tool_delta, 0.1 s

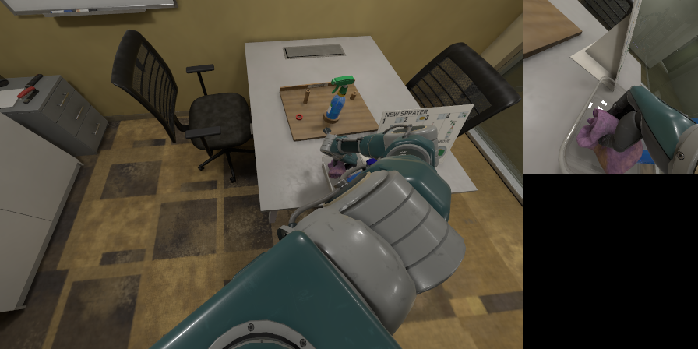R 396 786 471, 10 100 -2, 99 -9 13, 22, tips 12 9 124, 21 45 124, 2 47 125, -13 48 122, -28 87 110. Base. Head -37 62. Camera 852, 0 88 47, 100 0 0

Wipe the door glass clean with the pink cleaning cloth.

R509504452500500500485t506540491i497484491m503491495r500499500l501500500 B500500500 E500500
